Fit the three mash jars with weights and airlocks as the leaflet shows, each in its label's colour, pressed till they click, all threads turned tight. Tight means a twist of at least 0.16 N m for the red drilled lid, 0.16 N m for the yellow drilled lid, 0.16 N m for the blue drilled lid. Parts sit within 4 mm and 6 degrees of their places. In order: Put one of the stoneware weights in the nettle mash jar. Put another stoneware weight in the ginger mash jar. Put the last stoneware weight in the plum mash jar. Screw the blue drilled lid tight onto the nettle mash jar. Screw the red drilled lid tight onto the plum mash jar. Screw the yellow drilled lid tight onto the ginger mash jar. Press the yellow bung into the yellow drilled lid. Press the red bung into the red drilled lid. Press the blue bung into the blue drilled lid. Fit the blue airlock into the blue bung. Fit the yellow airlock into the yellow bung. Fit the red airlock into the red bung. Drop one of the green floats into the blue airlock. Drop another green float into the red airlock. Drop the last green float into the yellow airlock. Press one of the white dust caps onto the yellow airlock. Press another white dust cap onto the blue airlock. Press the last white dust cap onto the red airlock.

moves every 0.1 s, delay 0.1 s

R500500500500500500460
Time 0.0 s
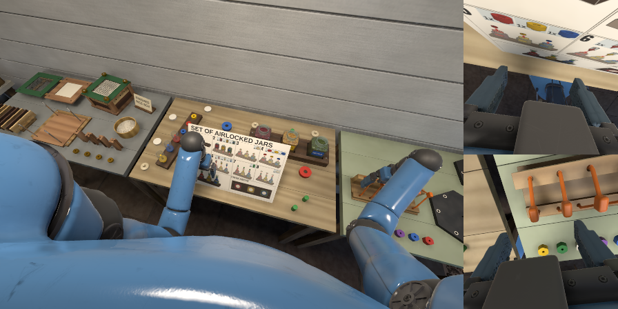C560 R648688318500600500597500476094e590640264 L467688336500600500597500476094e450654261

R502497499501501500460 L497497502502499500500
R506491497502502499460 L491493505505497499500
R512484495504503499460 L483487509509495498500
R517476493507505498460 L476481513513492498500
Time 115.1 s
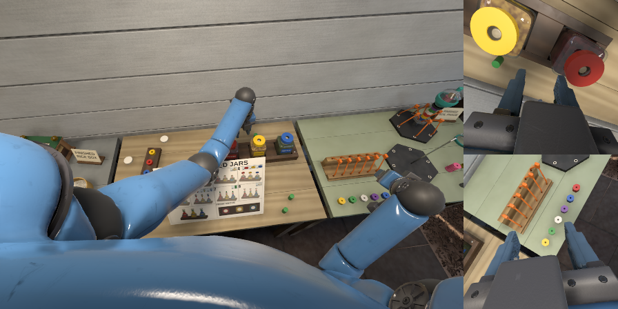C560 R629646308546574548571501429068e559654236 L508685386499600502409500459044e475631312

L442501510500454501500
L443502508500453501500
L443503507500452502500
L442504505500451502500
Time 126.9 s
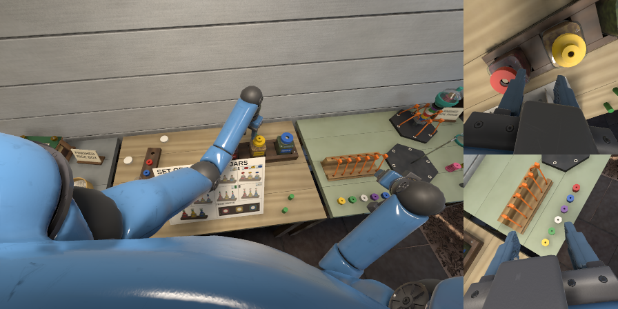C560 R629646308546574548571501429068e559654236 L515675377503600505585500448044e477634307

L443491491504499498500
L443492491504498498500
L443494491504498498500
L443497491504498498500
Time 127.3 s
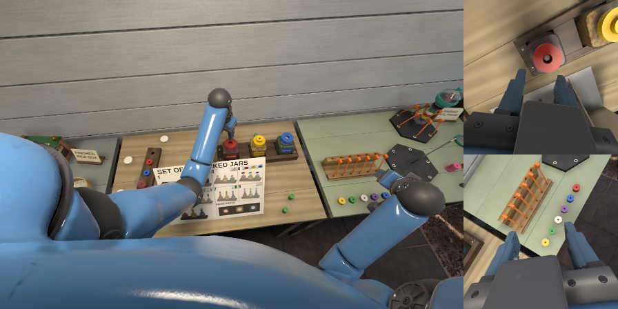C560 R629646308546574548571501429068e559654236 L490671373507599512587500450044e464643297

L443500491504498498500
L443501491504499498500
L443504491503499499500
L443506490502498500500
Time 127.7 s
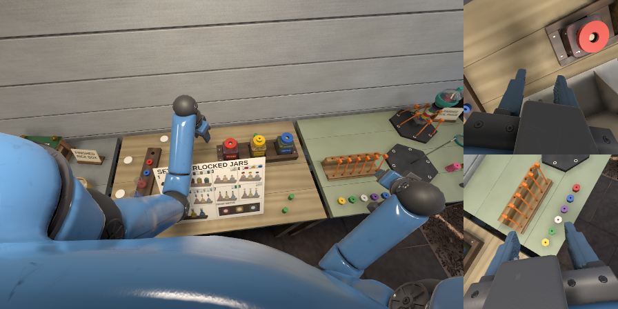C560 R629646308546574548571501429068e559654236 L464671369510598519588500452044e453648288

L444509490502497499500
L444512491
L445515492501498500500
L446519494501497500500
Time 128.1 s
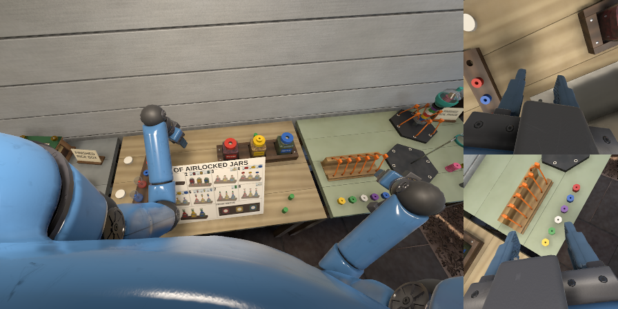C560 R629646308546574548571501429068e559654236 L439675365511597521589500455044e446651281

L447523494
L449526495500498501500
L451530498501497501500
L452533500500497501500
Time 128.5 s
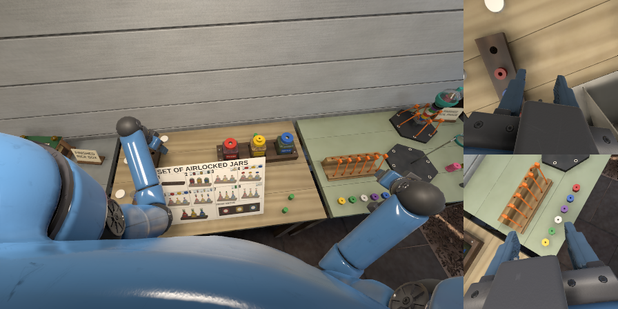C560 R629646308546574548571501429068e559654236 L416686363511597523591500458044e441651279

L457534502499497501500
L463532504
L472527504500498501500
L481520504500498501500
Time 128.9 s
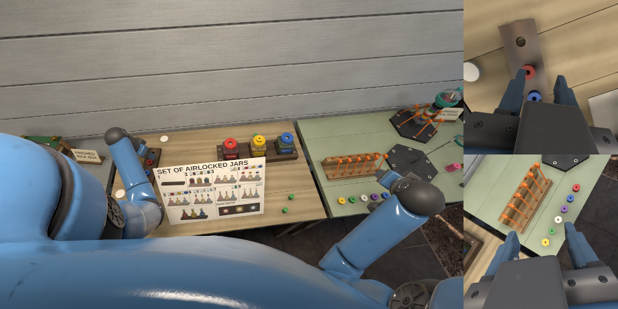C560 R629646308546574548571501429068e559654236 L397702363510597522592500462044e433649282

L490512503
L496504501
hold
hold
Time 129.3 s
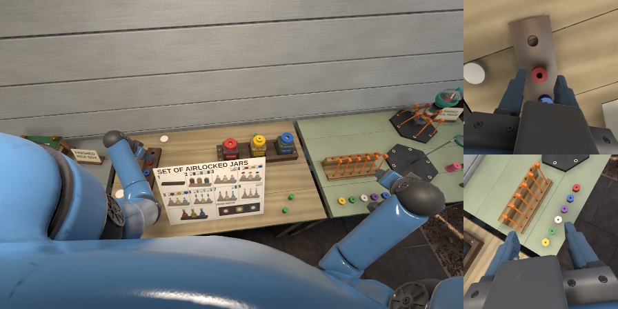C560 R629646308547574548571501429068e559654236 L394705364509597522593500462044e432648284

L501501500
L500508501
L500516501499499500500
L501519500
